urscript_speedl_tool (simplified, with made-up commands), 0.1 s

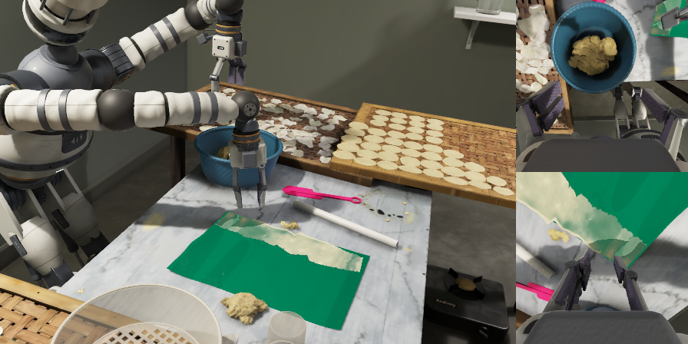R 21 588 993, 12 99 -7, -98 10 -14, 40. L -58 396 1225, 0 100 0, -37 0 -93, 120. Camera 1369, 3 46 89, 100 -7 0

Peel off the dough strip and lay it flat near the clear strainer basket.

right: speedl(in_tool([0.023, 0.041, -0.014, -0.12, -0.02, 0.70]), a=5)
right: rq_move(170)
left: speedl(in_tool([0.000, 0.000, 0.000, 0.00, 0.00, 0.00]), a=5)
left: rq_move(0)
